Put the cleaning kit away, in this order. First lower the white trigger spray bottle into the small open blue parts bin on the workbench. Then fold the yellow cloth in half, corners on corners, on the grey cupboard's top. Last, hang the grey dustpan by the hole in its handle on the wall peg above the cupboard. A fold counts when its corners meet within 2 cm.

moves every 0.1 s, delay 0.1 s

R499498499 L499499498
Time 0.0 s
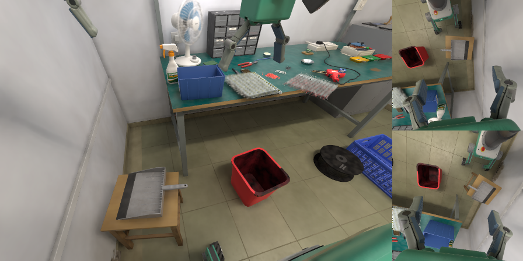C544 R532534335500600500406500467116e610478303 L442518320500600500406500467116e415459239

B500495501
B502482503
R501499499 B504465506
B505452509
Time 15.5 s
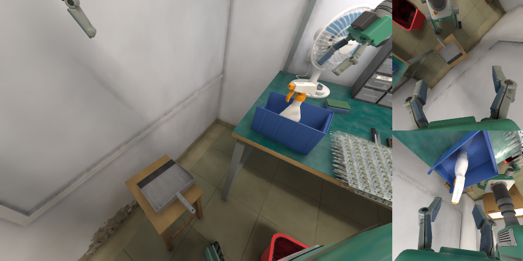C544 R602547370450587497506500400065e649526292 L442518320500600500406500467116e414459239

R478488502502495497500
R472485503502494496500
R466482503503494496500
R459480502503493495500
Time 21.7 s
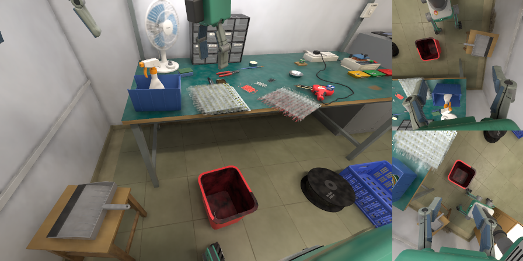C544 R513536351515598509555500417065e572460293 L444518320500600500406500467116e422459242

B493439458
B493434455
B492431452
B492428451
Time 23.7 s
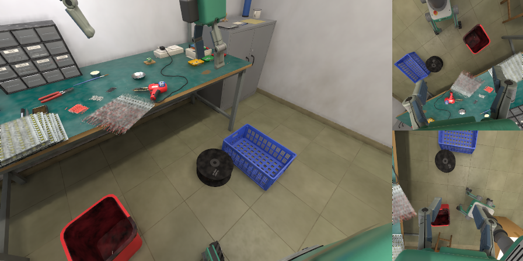C544 R510536350514599509555500417065e563460291 L441518319500600500406500467116e413459238

B508489477
B511483468
B514479459
B516475452
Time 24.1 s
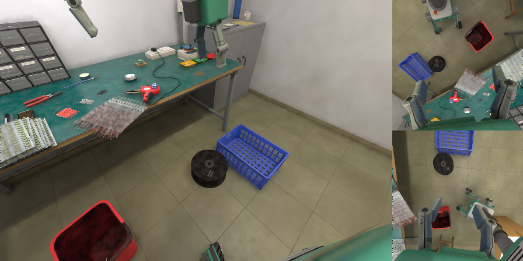C544 R512536351515598510555500417065e569460293 L443518320501600500406501467116e419459243

B518473444
B520470437
B521467431
B523464426
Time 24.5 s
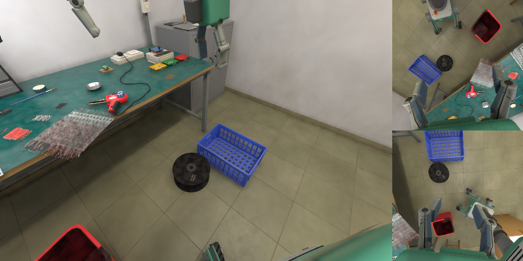C544 R512536351514599509555500417065e569460292 L443518320500600500406500467116e419459243

B524462421
B525460418
B526458414
B527456412
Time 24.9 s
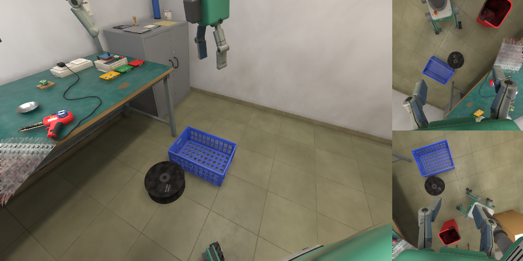C544 R512536351515598509555500417065e571460292 L443518320500600500406500467116e419459244

B527456412
B526457413
B526458413
B526458414
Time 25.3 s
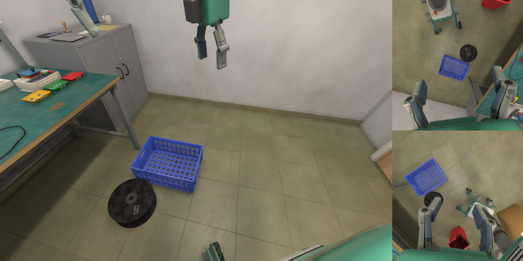C544 R512536351514599509555500417065e570460291 L443518320500600499406500467116e418459244

B525459417
B524462422
B523464427
B521467432
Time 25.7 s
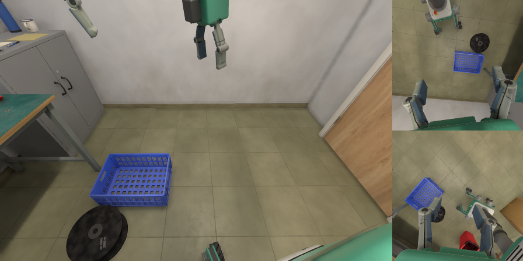C544 R511536351514599509555500417065e568460291 L442518320500600499406500467116e417459243

B519470438
B517473445
B515477453
B513481460
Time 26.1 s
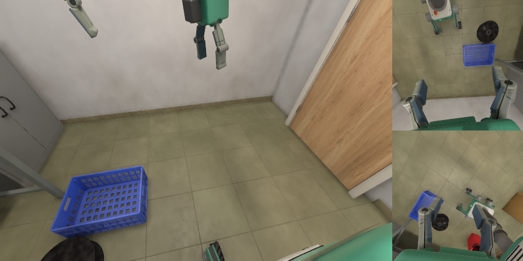C544 R511536351514599509555500417065e567460291 L442518320500600500406499467116e416459241

B510486468
B508490477
B505494487
hold
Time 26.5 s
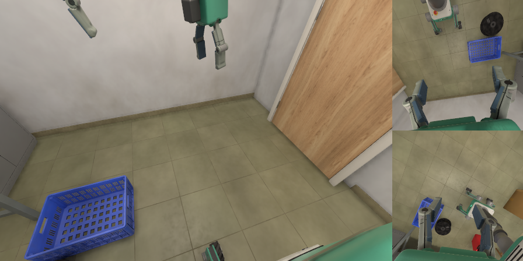C544 R511536351514599509555500417065e564460291 L442518320500600500406499467116e414459239

B503499499
B509500500
B516499500
B522499500
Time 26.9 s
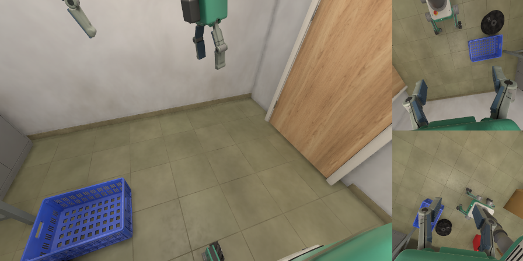C544 R511536351514598510555500417065e564460293 L442518320500600500406500467116e415459241

B528498500
B534499500
B539499500
B544499500
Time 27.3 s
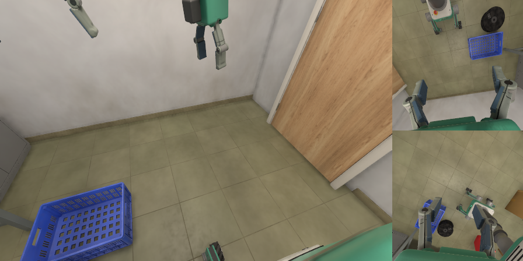C544 R511536351514599509555500417065e564460294 L442518320500600500406500467116e415459241

B550498500
B555498500
B559498499
B563498499
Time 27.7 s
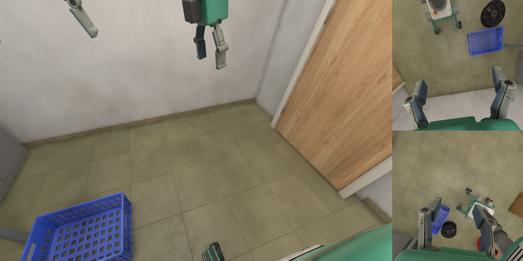C544 R511536351514599509555500417065e564460295 L442518320500600500406500467116e415459242

B566498500
B569498500
B572497500
B574497499
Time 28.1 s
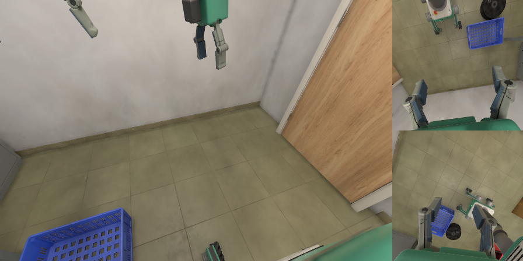C544 R511536351514599509555500417065e564460295 L442518320500600500406500467116e415459243

B577497500
B578497500
B579497500
B579497499
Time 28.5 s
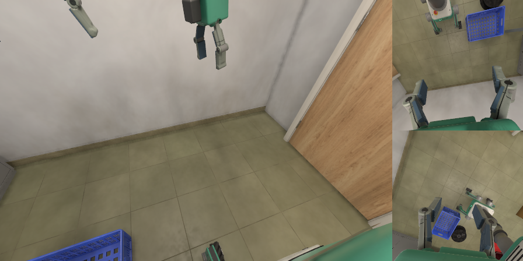C544 R511536351514598509555500417065e564460296 L442518320500600500406500467116e414459243

B578498499
B577497499
B577497500
B576497500
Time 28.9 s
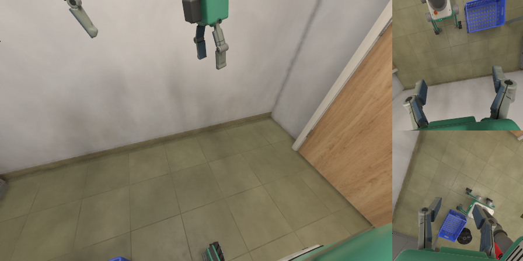C544 R511536351514599509555500417065e565460292 L442518320500600500406500467116e415459239

B574498500
B571498499
B568498499
B565497500
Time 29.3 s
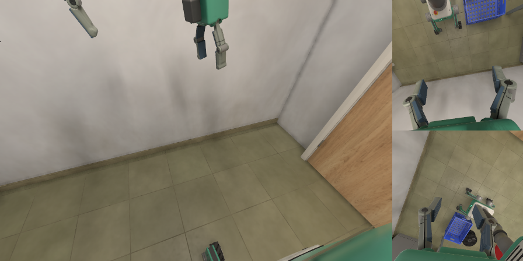C544 R511536351514599509555500417065e564460295 L442518320500600500406500467116e415459242

B561497500
B556498500
B552499499
B547499500
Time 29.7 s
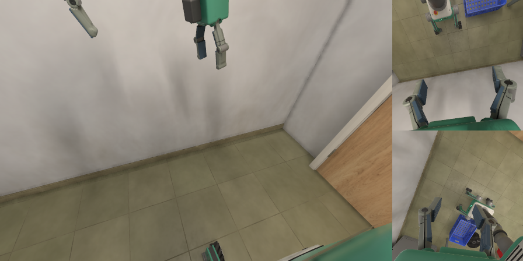C544 R511536351514599509555500417065e564460294 L442518320500600500406500467116e415459241

B542498500
B536498500
B531499499
B525499500
